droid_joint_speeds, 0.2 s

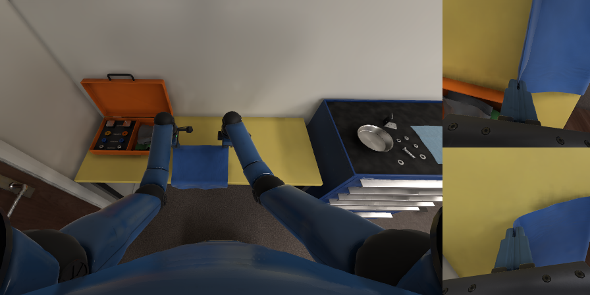R joints -19 31 61 3 -84 -72, 616 -20 101, 11 10 -99, -99 0 -11, 3. L joints 1 25 71 0 -89 89, 615 228 101, 12 0 -99, -99 0 -12, 2. Torso joints 774. Base. Head 0 57. Camera 100 0 887, 54 0 -84, 0 -100 0

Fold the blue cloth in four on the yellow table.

[0.02, 0.18, -0.35, -0.05, 0.30, -0.04, 0.94, 0.00, 0.20, -0.36, 0.00, 0.27, 0.00, 1.00, 0.000, 0.000, 0.000, 0.00, 0.00, 0.00]
